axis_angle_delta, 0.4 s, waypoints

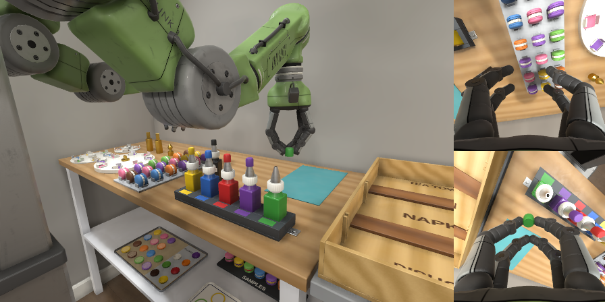R 382 -194 1035, 2 0 -100, -55 83 -1, 15, tips 19 -16 146, 18 14 146, -18 6 147, -18 -6 147. L 435 293 1045, 0 0 -100, 26 97 0, 52, tips 19 34 146, 18 -34 146, -18 -34 146, -18 34 146. Base. Camera -116 -425 1170, 74 62 -25, 63 -77 -4

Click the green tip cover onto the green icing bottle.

right position: -4.6 0.4 -0.1; rotation: 0.00 0.06 -1.00 13.4; gripper: 0.1; thumb: 0.0 0.5 -0.2; index: 0.0 -0.7 -0.2; middle: 0.0 -0.9 -0.4; ring: 0.0 1.0 -0.4
left position: 0.0 0.0 0.0; rotation: 0.33 -0.94 0.08 0.1; gripper: 5.3; thumb: 0.0 0.1 0.0; index: 0.0 0.0 0.0; middle: 0.0 0.0 0.0; ring: 0.0 0.1 0.0
base: 0.0 0.0 0.0
